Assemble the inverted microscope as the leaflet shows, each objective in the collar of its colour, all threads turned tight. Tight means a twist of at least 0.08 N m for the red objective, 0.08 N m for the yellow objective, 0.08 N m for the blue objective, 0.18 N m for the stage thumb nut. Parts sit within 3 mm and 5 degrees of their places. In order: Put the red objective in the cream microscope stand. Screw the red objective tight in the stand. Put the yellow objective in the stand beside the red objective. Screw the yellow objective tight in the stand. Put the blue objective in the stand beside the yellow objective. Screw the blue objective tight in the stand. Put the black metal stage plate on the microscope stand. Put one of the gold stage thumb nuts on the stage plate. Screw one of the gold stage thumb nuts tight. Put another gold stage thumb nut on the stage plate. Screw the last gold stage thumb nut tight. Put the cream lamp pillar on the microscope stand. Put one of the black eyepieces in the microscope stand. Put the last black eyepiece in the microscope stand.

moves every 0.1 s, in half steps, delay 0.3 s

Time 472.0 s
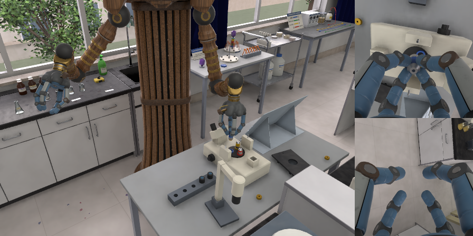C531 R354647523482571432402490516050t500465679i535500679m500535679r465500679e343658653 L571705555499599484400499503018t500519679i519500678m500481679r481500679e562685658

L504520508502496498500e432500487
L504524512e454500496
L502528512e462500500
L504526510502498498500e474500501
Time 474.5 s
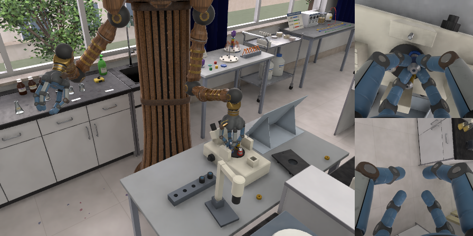C531 R354648523482571432402490516050t500465679i535500679m500535679r465500679e343658653 L573728561501599488400500495018t500519679i519500678m499482679r481501679e524686657

hold
Li482501489r518500490
hold
L502502504500504500500i482501490m498518490r517500491
L502502504500524500500t500489494i483501491m498517490r516500491
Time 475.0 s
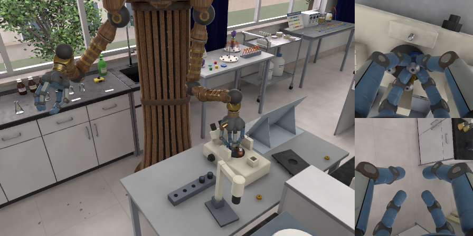C531 R354647523482571432402490516050t500465679i535500679m500535679r465500679e343658653 L574729560501599488400500494018t500519679i521500679m500482679r483501679e524686657

L502502504500548500500i484501491m498516491r515500492
L504502504500558502500t500490495i484501492
L504502504500560502500i485502492m498516492r514500493
L504502504500560500500m498515492
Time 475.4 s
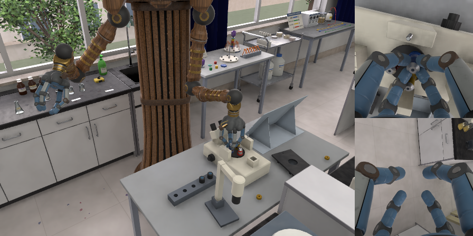C531 R354648523482571432402490516050t500465679i535500679m500535679r465500679e343658653 L574729560500599488400501502018t500519679i521500679m500482679r482501679e525686657

L502504502500556500500t500493496i488501494m499511494r510500495
L502502504502538502500t500498499i496500498m500504498r504500498
L502502504502516502500t500501500i501500500m500499500r499500500
Li501500500
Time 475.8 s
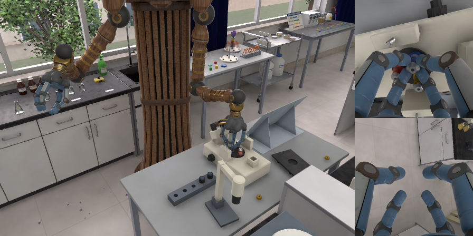C531 R354647523482571432402490516050t500465679i535500679m500535679r465500679e343658653 L574729560495599489411501545018t500519679i521500679m500481679r482501679e531687658

L500500504500498500500t500502500i501501500m500499500r498500500
L500498502t500503500i502501500m500498500r497500500
L502494502t500504500i503501499m500497499r496500500
L502490500504500496500
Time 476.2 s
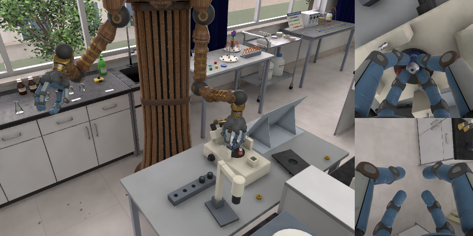C531 R354647523482571432402490516050t500465679i535500679m500535679r465500679e343658653 L574730561493599491419500559021t500521679i523499680m500479680r481501679e535687658

L500486498510500492500t500500499i500500499
L498488498512500492500t500499500i498500500
L500492498512500492500t500497500m500502500r503499500
Lt500495500i496500500m500505500r505499500
